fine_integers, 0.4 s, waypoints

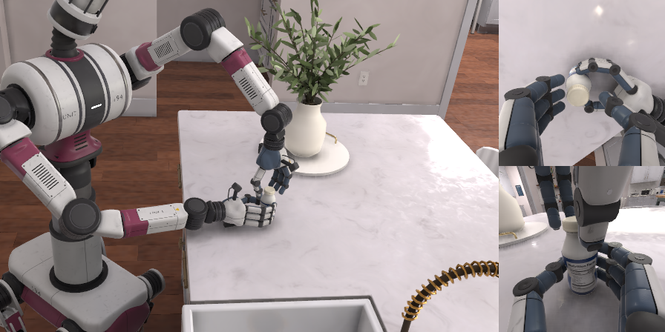R 578 292 45, 49 87 -9, 87 -49 0, 33, tips 0 -27 144, 23 26 147, 0 24 146, -23 25 147. L 578 290 108, 0 -1 -100, -21 -98 0, 49, tips 0 34 145, 23 -33 146, 0 -32 146, -23 -32 146. Camera 1357 -950 1032, -49 71 -50, 79 60 8
57802,29228,4459,-16542,-9709,-15170,3318,0,-2695,14444,2303,2582,14660,0,2393,14642,-2303,2530,14663,57765,29027,10815,31192,-3286,55,4911,0,3435,14469,2303,-3277,14619,0,-3246,14628,-2303,-3242,14625

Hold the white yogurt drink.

57829,29227,4415,-16548,-9701,-15159,1847,0,-124,13400,2303,913,14180,0,919,14231,-2303,944,14231,57875,29129,10889,31189,-3334,52,3923,0,2935,14469,2303,-2877,14619,0,-2699,14629,-2303,-2842,14625
